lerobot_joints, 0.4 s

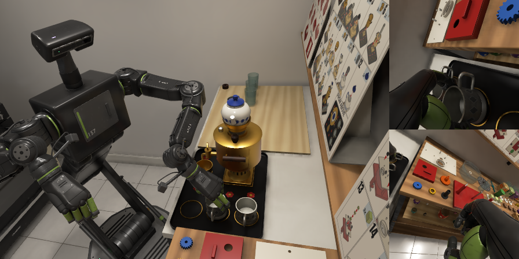R joints 100 81 -77 133 -102 83 -128, 392 -301 256, 0 0 -100, 100 0 0, 8, tips 17 31 106, 18 64 108, 7 43 74, -10 41 66, -22 39 60. L joints 86 12 -102 84 45 -78 65, 571 31 70, 5 34 -94, -98 18 1, 63, tips 15 -8 125, 24 -87 126, 6 -86 125, -10 -43 56, -22 -42 51. Torso joints 375. Base. Camera 959 -502 827, -52 64 -56, 82 56 -12
{"right_j1.pos": 100.0, "right_j2.pos": 81.4, "right_j3.pos": -77.0, "right_j4.pos": 132.8, "right_j5.pos": -102.2, "right_j6.pos": 82.6, "right_j7.pos": -128.4, "right_grip.pos": 8, "right_thumb_x.pos": 17.5, "right_thumb_y.pos": 30.8, "right_thumb_z.pos": 106.2, "right_index_x.pos": 17.6, "right_index_y.pos": 63.6, "right_index_z.pos": 107.8, "right_middle_x.pos": 6.6, "right_middle_y.pos": 43.0, "right_middle_z.pos": 73.9, "right_ring_x.pos": -10.2, "right_ring_y.pos": 40.5, "right_ring_z.pos": 66.1, "right_little_x.pos": -21.7, "right_little_y.pos": 38.8, "right_little_z.pos": 59.5, "left_j1.pos": 86.1, "left_j2.pos": 11.7, "left_j3.pos": -102.0, "left_j4.pos": 83.5, "left_j5.pos": 45.4, "left_j6.pos": -78.4, "left_j7.pos": 65.0, "left_grip.pos": 66, "left_thumb_x.pos": 15.4, "left_thumb_y.pos": -8.3, "left_thumb_z.pos": 124.6, "left_index_x.pos": 24.0, "left_index_y.pos": -86.6, "left_index_z.pos": 125.6, "left_middle_x.pos": 6.4, "left_middle_y.pos": -86.1, "left_middle_z.pos": 125.4, "left_ring_x.pos": -9.8, "left_ring_y.pos": -42.7, "left_ring_z.pos": 55.8, "left_little_x.pos": -21.6, "left_little_y.pos": -41.5, "left_little_z.pos": 50.7, "t1.pos": 375.4, "forward.pos": 0.0, "left.pos": 0.0, "turn_left.pos": 0.0}

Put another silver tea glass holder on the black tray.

{"right_j1.pos": 100.0, "right_j2.pos": 81.4, "right_j3.pos": -77.0, "right_j4.pos": 132.8, "right_j5.pos": -102.2, "right_j6.pos": 82.6, "right_j7.pos": -128.4, "right_grip.pos": 8, "right_thumb_x.pos": 16.8, "right_thumb_y.pos": 30.7, "right_thumb_z.pos": 106.9, "right_index_x.pos": 17.6, "right_index_y.pos": 63.5, "right_index_z.pos": 107.7, "right_middle_x.pos": 6.6, "right_middle_y.pos": 43.0, "right_middle_z.pos": 74.1, "right_ring_x.pos": -10.2, "right_ring_y.pos": 40.6, "right_ring_z.pos": 66.3, "right_little_x.pos": -21.5, "right_little_y.pos": 38.8, "right_little_z.pos": 59.5, "left_j1.pos": 86.0, "left_j2.pos": 11.8, "left_j3.pos": -102.0, "left_j4.pos": 83.6, "left_j5.pos": 45.3, "left_j6.pos": -78.3, "left_j7.pos": 65.0, "left_grip.pos": 51, "left_thumb_x.pos": 15.9, "left_thumb_y.pos": -26.1, "left_thumb_z.pos": 122.6, "left_index_x.pos": 23.5, "left_index_y.pos": -77.6, "left_index_z.pos": 125.5, "left_middle_x.pos": 6.1, "left_middle_y.pos": -76.6, "left_middle_z.pos": 124.2, "left_ring_x.pos": -9.9, "left_ring_y.pos": -42.9, "left_ring_z.pos": 55.6, "left_little_x.pos": -20.9, "left_little_y.pos": -40.7, "left_little_z.pos": 51.2, "t1.pos": 375.4, "forward.pos": 0.0, "left.pos": 0.0, "turn_left.pos": 0.0}
